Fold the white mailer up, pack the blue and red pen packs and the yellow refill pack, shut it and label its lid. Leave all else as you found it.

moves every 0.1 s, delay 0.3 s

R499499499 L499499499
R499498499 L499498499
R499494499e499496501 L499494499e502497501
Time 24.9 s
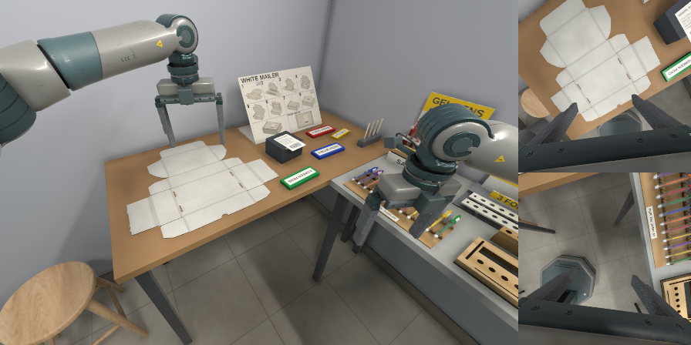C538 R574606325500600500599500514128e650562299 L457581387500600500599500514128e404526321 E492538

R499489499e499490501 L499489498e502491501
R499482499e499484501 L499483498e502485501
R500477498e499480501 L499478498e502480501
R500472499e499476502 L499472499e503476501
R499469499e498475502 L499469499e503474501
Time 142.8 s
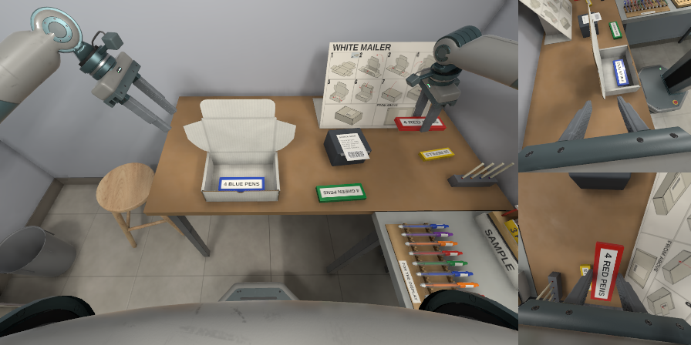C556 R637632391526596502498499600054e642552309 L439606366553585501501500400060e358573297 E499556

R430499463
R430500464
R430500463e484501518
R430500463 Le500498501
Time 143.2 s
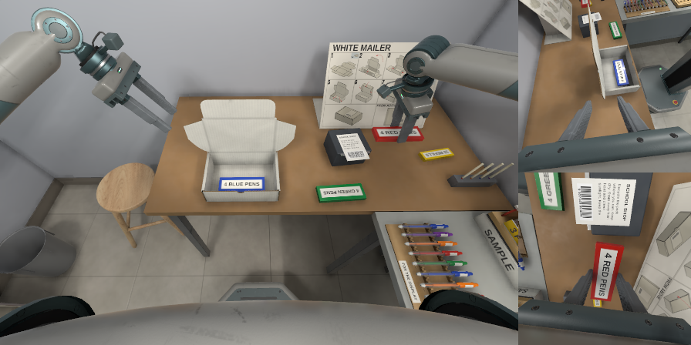C556 R610632377527596501498499600054e643551309 L439606366553585501501500400060e358573298 E499556

R431499463
R430498464
R430499463
R430500464
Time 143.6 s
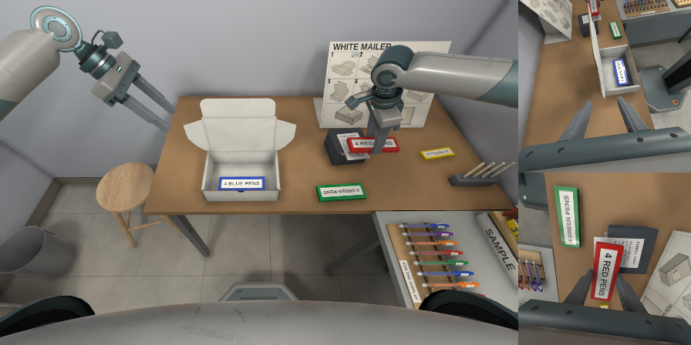C556 R589632366527596501498499600054e639551313 L439606366553585501501500400060e358572298 E499556

R430500464
R430500465
R430499467
R428499472
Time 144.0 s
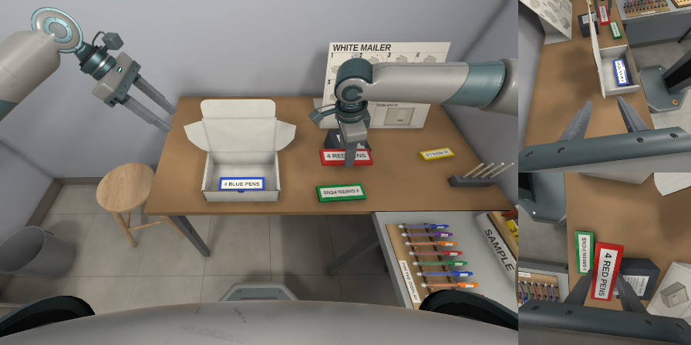C556 R562632352526596501498500600054e624554326 L439606366553585501501500400060e358572297 E499556

R426499478
R425499487e427506528
R424499493e424503524
R424500499
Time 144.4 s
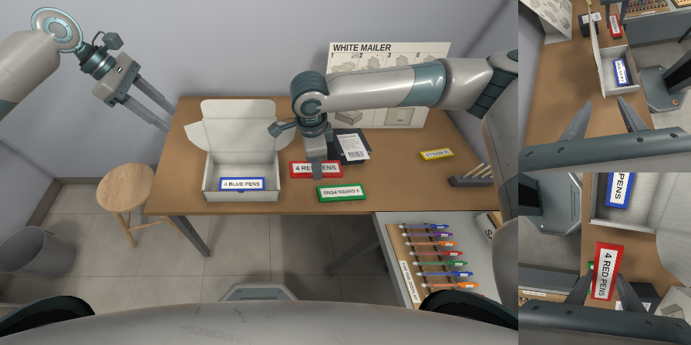C556 R540632343526596501498500600054e609556334 L439606366553585501501500400060e358572297 E499556

R424500502
R425499504
R430502504501500501500
R445516505
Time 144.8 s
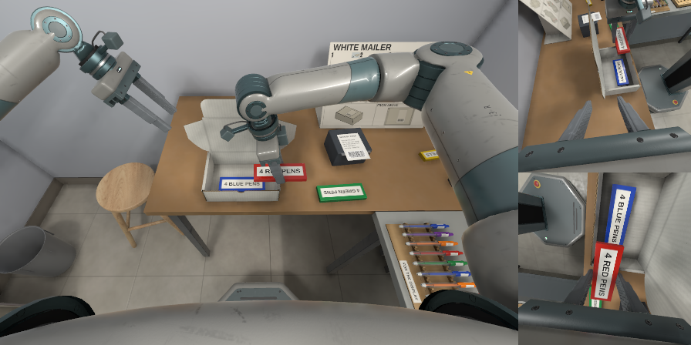C556 R510632341527596500498501600054e576558344 L439606366553585501501500400060e358572297 E499556

R464532506
R483542506
R495543505
R500537503
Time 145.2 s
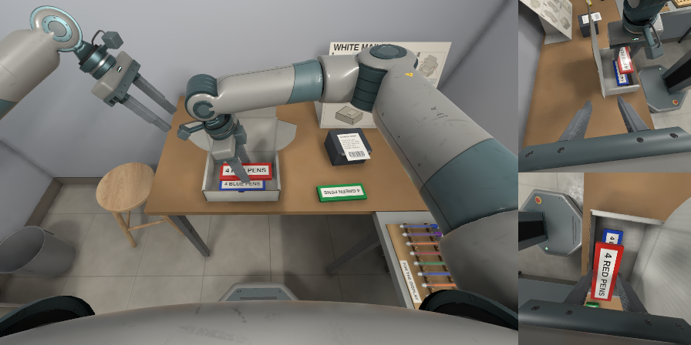C556 R490635342527596500499501600054e559560345 L440606366553585501501500400060e359572298 E499556

R502529501
R501516500e499507498
hold
R501501500
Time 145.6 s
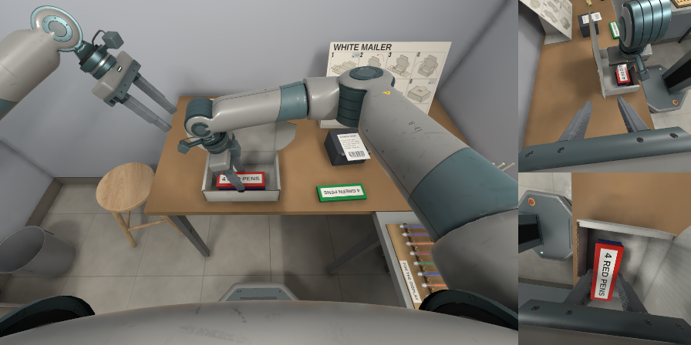C556 R487649344526596500499500600054e553569343 L440606366553585501501500400060e358572298 E499556

hold
hold
R501500499500500500511
hold
hold
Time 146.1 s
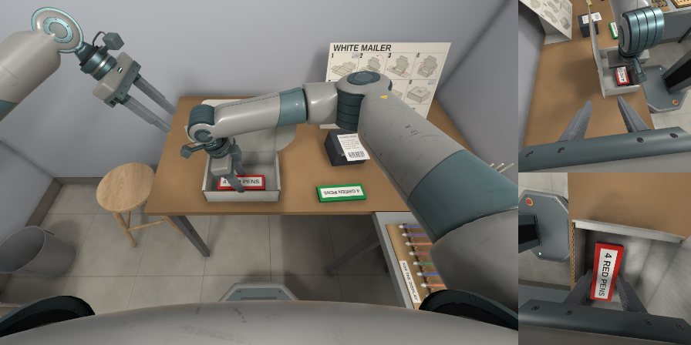C556 R487653344526597500498500600054e553571343 L440606366553585501501500400060e358572298 E499556

hold
R501496499
R501482498
R502466496
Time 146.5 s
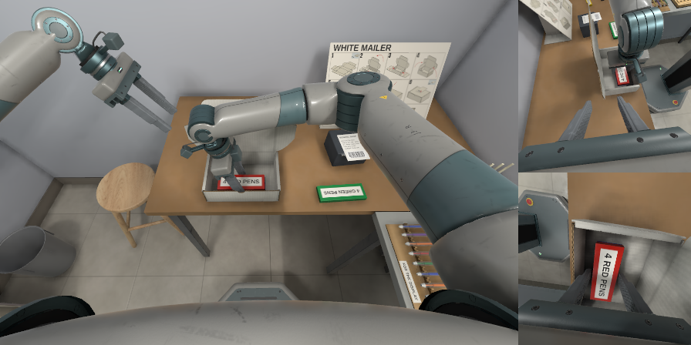C556 R487653344526597500498500600065e553571343 L440606366553585501501500400060e358572297 E499556

R506450494
R515446493
R533457493
R552475493500499499500e548471503
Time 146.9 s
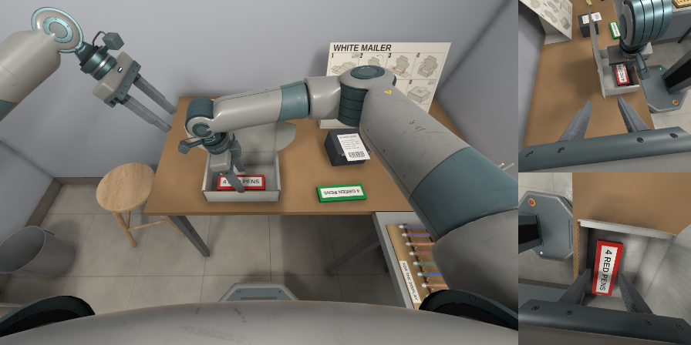C556 R487646343526597500498500600065e554568343 L440606366553585501501500400060e358572297 E499556

R568490494500498499500e561473499
R575496494e568478495
R577498494499498500500e573488488
R577500495499498500500e574494484
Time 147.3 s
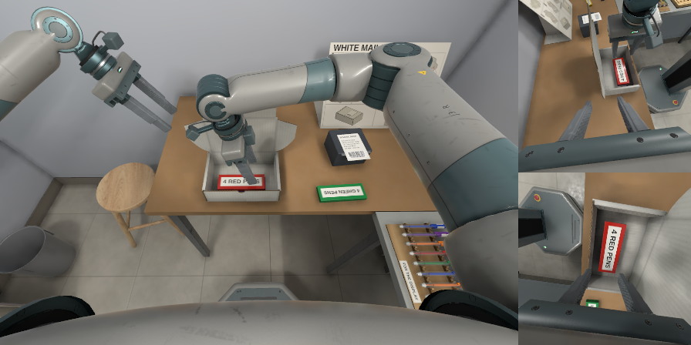C556 R503632341526597502497499600065e570555345 L440606366553585501501500400060e359572298 E499556

R577499499499497500500e574495478
R577501502e573496473
R577499509500498499500 Le501498501
R576501513500498499500
